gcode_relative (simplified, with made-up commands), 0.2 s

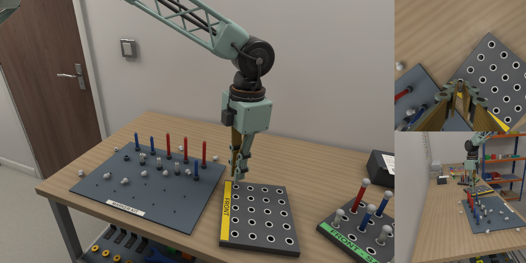R 954 -187 84, -1 0 -100, 5 -100 0, 10. Base. Camera 639 -702 547, 30 82 -48, 94 -33 1

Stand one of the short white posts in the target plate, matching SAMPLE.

G91 G1 X0.5 Y-0.1 Z-5.5 A0.0 B0.0 C0.0 S0.0
